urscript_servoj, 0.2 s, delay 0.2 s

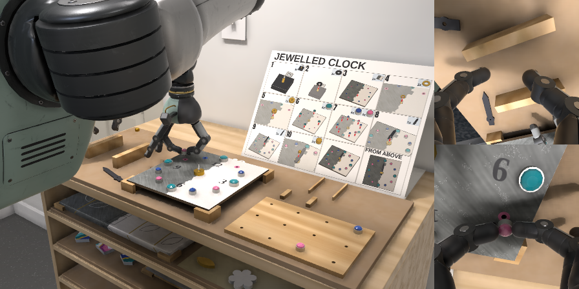R joints 101 -8 -114 70 -69 18 60, 544 86 50, 0 0 -100, -33 94 0, 11, tips 0 -17 128, 23 86 142, 0 12 130, -23 78 145. L joints 119 51 -128 111 -70 12 -60, 494 313 91, 0 0 -100, 91 -42 0, 33, tips 0 26 145, 23 -101 131, 0 -25 147, -23 -102 129. Torso joints 706. Base. Camera -210 -577 465, 75 56 -36, 59 -80 -1
servoj([1.7596, -0.1395, -1.9845, 1.2263, -1.2094, 0.3164, 1.0453]) # right
rq_move(233) # right
set_thumb([0.000, -0.017, 0.128]) # right
set_index([0.023, 0.086, 0.142]) # right
set_middle([0.000, 0.012, 0.130]) # right
set_ring([-0.023, 0.078, 0.145]) # right
servoj([2.0814, 0.8966, -2.2364, 1.9308, -1.2233, 0.2008, -1.0421]) # left
rq_move(188) # left
set_thumb([0.000, 0.026, 0.145]) # left
set_index([0.023, -0.101, 0.131]) # left
set_middle([0.000, -0.025, 0.147]) # left
set_ring([-0.023, -0.102, 0.129]) # left
set_torso([0.706])
set_base([0.000, 0.000, 0.0000])

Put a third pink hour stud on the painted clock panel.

servoj([1.7603, -0.1329, -1.9836, 1.2340, -1.2094, 0.3138, 1.0458]) # right
rq_move(255) # right
set_thumb([0.000, -0.013, 0.126]) # right
set_index([0.023, 0.087, 0.141]) # right
set_middle([0.000, 0.005, 0.127]) # right
set_thumb([0.000, 0.027, 0.145]) # left
set_index([0.023, -0.104, 0.128]) # left
set_ring([-0.023, -0.103, 0.129]) # left
set_base([0.000, 0.000, -0.0002])
